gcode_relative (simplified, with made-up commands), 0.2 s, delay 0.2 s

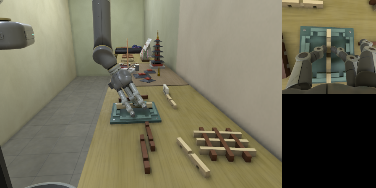R 568 2 55, 50 -23 -84, -34 -94 5, 7, tips 0 -17 175, 30 102 173, 0 14 177, -30 102 173. Camera 275 -767 378, 36 88 -32, 93 -38 0

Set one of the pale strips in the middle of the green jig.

G91 G1 X0.0 Y0.1 Z-0.4 A0.0 B0.0 C0.0 S0.0
M100 (index) 0.0 -3.6 1.5
M100 (ring) 0.0 -3.0 0.9
